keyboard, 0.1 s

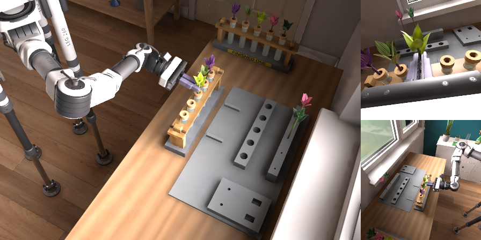R 68 926 836, 86 24 -44, -46 0 -89, 5. Base. Camera 1880, 1 80 60, 100 -1 0

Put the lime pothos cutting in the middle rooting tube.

> f4 z2
